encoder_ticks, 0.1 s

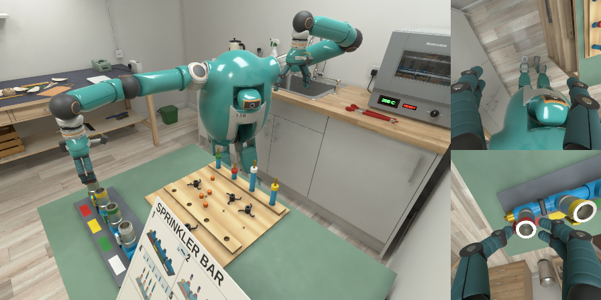R joints 57 88 -35 45 86 -97 -34, 410 -701 139, 0 0 -100, 99 11 0, 38, tips 0 -28 145, 12 27 147, -12 27 147. L joints 122 61 -63 114 -55 101 -3, 325 97 330, 0 0 -100, 0 -100 0, 126, tips 0 75 145, 12 -74 147, -12 -74 147. Torso joints 468. Base. Camera 1146 -512 635, -79 31 -53, 35 94 2
2702,3044,1654,2563,3027,939,1661,38,0,-28,145,12,27,147,-12,27,147,3433,2737,1327,3348,1419,3201,2015,126,0,75,145,12,-74,147,-12,-74,147,468,0,0,2048

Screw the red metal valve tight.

2699,3043,1660,2563,3024,938,1354,38,0,-29,145,12,27,146,-12,27,147,3433,2737,1327,3348,1419,3201,2015,126,0,75,145,12,-74,147,-12,-74,147,468,0,0,2048
